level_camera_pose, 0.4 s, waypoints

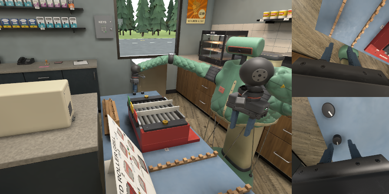R -112 559 1460, -7 100 -3, 33 0 -94, 44. L 336 331 477, 0 100 0, -50 0 86, 42. Base. Camera 613, 0 40 92, 100 0 0
R472640615493600497533500406044 L584583369500600500450500586042 B500500500

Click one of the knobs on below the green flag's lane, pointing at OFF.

R472643618493600498530500405044
